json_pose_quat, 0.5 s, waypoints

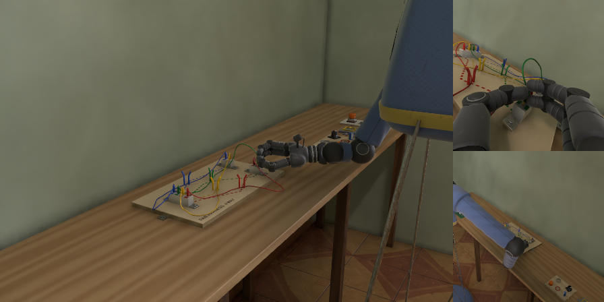R 694 -342 75, 87 49 -8, 49 -83 28, 0, tips 0 -12 158, 15 5 159, -15 8 160. Base. Camera -66 1033 604, 52 -80 -31, -84 -54 0
{"arm": {"position": [0.694, -0.342, 0.075], "rotation": [0.077, -0.678, -0.284, -0.674], "gripper": 0.000, "thumb": [0.000, -0.012, 0.158], "index": [0.015, 0.005, 0.159], "middle": [-0.015, 0.008, 0.160]}, "base": [0.000, 0.000, 0.000]}

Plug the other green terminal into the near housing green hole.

{"arm": {"position": [0.688, -0.344, 0.066], "rotation": [0.077, -0.678, -0.284, -0.673], "thumb": [0.000, -0.007, 0.155], "index": [0.015, 0.003, 0.158], "middle": [-0.015, 0.004, 0.158]}}
